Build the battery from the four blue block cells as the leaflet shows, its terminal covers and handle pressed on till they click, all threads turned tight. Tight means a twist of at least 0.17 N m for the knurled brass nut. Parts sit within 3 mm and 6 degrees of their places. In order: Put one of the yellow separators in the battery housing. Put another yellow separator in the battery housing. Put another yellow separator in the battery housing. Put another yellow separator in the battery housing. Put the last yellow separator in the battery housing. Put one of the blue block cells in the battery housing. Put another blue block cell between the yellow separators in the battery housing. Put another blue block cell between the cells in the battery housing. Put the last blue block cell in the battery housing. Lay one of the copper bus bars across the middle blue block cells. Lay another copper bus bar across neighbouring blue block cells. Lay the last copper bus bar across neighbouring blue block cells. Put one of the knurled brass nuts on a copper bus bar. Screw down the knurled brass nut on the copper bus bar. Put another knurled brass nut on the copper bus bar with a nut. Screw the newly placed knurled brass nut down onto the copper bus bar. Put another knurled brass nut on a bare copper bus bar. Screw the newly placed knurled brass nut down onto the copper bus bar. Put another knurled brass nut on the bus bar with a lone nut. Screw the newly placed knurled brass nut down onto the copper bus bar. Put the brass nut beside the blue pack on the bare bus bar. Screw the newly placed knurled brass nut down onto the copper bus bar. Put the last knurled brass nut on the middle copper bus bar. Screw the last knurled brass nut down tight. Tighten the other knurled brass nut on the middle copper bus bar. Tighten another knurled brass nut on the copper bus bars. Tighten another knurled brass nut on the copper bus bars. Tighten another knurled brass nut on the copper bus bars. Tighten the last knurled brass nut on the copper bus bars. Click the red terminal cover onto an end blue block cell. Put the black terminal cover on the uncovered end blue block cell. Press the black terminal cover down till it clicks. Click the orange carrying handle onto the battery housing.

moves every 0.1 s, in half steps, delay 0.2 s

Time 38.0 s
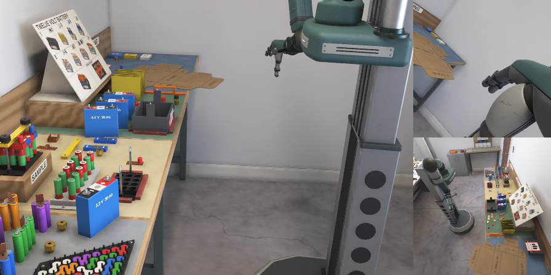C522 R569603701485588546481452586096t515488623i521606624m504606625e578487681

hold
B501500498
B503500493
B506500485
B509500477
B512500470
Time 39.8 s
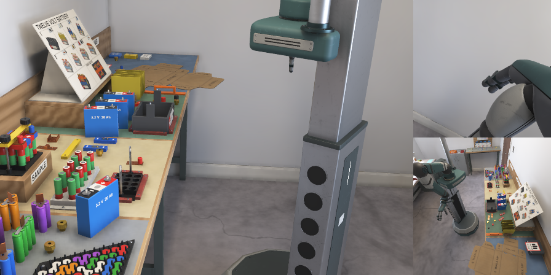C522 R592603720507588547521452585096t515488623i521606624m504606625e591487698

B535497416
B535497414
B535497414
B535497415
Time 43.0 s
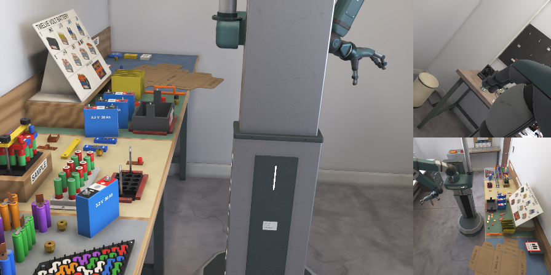C522 R652603668544588519584452527096t515488623i521606624m504606625e634487661

B463501500
R500500503 B475501500
B488501500
hold
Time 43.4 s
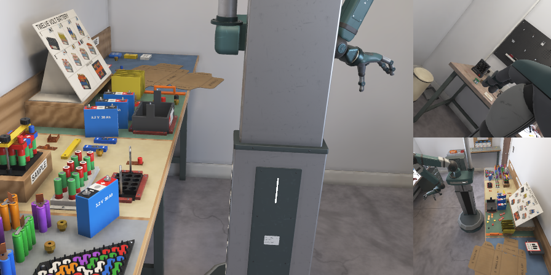C522 R651603649544588519584452526096t515488623i521606624m504606625e633487639

hold
hold
hold
hold
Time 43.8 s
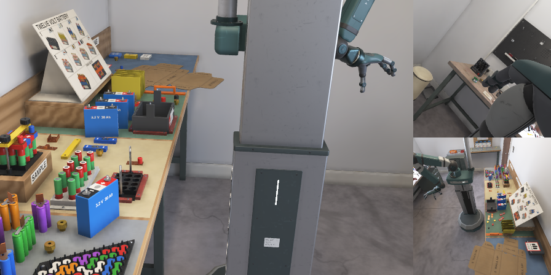C522 R651603647544588519584452526096t515488623i521606624m504606625e633487636

hold
R500500511501498501500t500502501i500498501m500498500 B500500500
R501498523501496501500t500512501i500488501m500488500
R501498531503494503500t500511501m500488500
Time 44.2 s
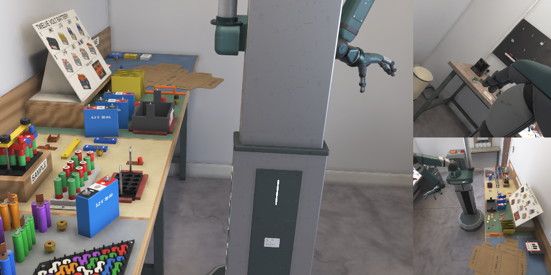C522 R651603648544588519584452526096t515488623i521606624m504606625e633487636

R503496538503492503500t500513500i500488500m500488500
R501496558506488503500t500511500i500489500m500488500
R499494581509484505500t500512500i500488500m500488500
R491494604509480508500t500514500i500489500m500488500
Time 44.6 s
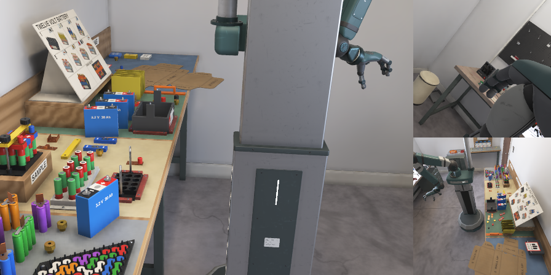C522 R652603655541588523583453530074t515502624i521591626m504592625e631485640

R483492621510476510500t500512500i500489500m500488500
R473492625509476511500t500510500i500488500m500488500
R466492624509476511500t500509500i500487500m500488500
R459492623509478511500t500509500i500487500m500488500
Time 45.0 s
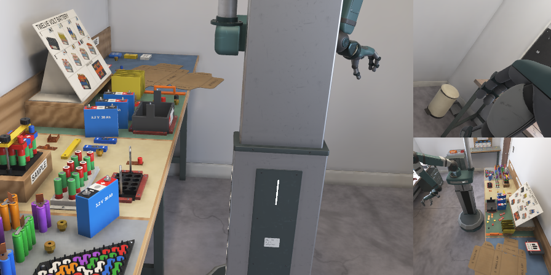C522 R649602677532588534581456539044t515518624i521576626m504576625e623481650

R451492621509478511500t500510500i500494500m500494500
R443492617508478512500t500509500i500495500m500494500
R436494613506478511500t500504500
R429494609506478511500t500504499i500495499m500498499
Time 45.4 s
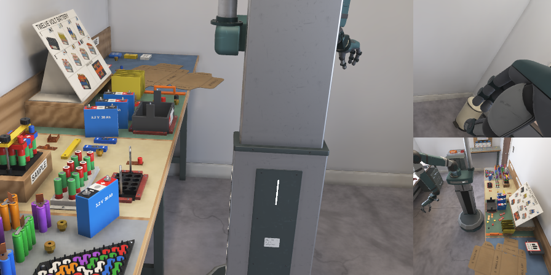C522 R640600702519588543577460549020t515529625i521563626m504564626e611478661

R423494606506480511500t500501500i500499500m500499500
R419492602505480513500
R413492599503480511500
R408492592503480511500i500501500
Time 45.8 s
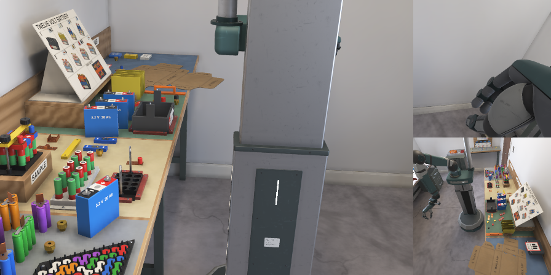C522 R625599725504587548572464559013t515533624i521560626m504561625e600477670

R403494587503480511500
R398494580503482511500
R394494576502482513500
R392494572500482511500
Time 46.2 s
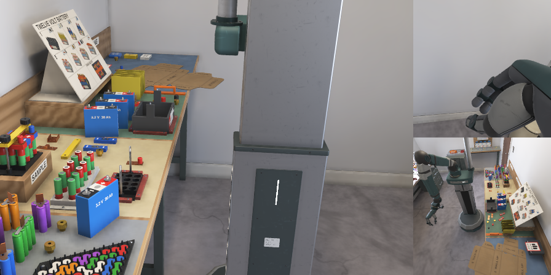C522 R605598744490586549566468568014t515532625i521561626m504561626e588477676

R389494566500482511500
R383494561500482511500
R382496557499482510500
R380496550499482510500
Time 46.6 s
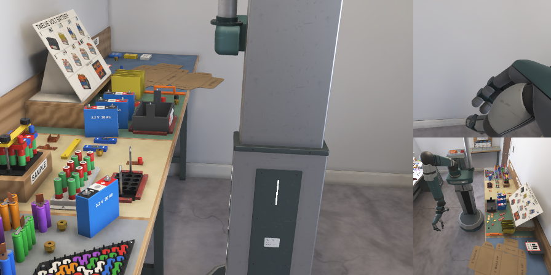C522 R583596758477585547559473576014t515532625i521561626m504561626e576478680

R380494544499482510500
R377494538499484510500
R374494533499484510500
R371494527497484509500
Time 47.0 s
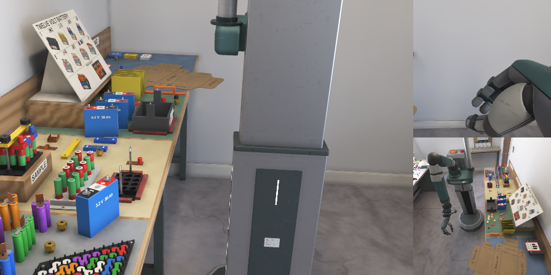C522 R557595768466584543550478584014t515532625i521561626m504561626e564479683

R372494523497484509500
R372494517497484509500
R372496512497484509500
R370496505496484510500
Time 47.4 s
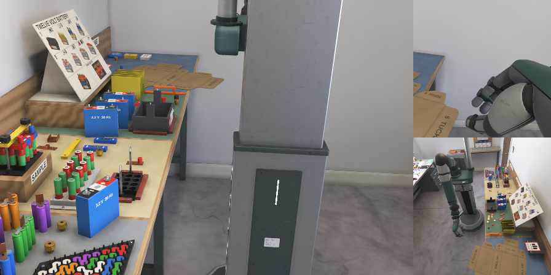C522 R531594773455582536541483589014t515532625i521561626m504561626e552482684

R370496499495486509500
R371494495496484507500
R372494490496484507500
R372496485496486507500
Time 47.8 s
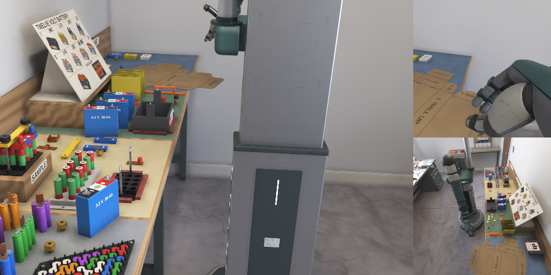C522 R504593774447580528532488594014t515532625i521561626m504561626e541484683

R373496480496486507500
R373494475496486507500
R374494471495486506500
R377494465495486506500
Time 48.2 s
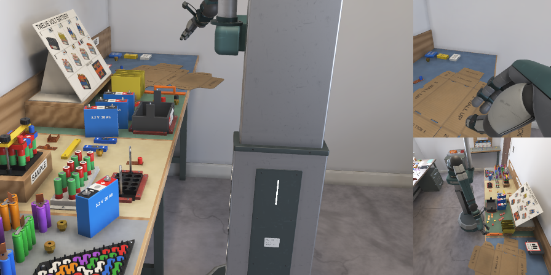C522 R477592771441578520522492597014t515532625i521561626m504561626e529488681

R380496462495486506500
R397498464495488506500
R417496469496492504500
R444498475497494503500
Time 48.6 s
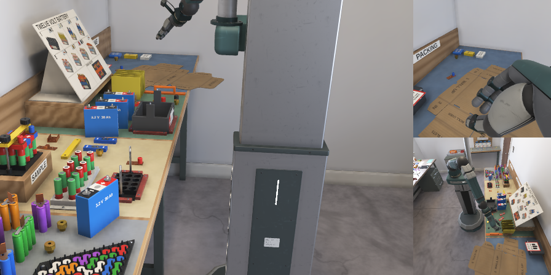C522 R451592763436576510512497599014t515532625i521561626m504561626e519491677

R463498482499496501500
R473498488499498501500
R474498490499498501500
R476498488499498501500
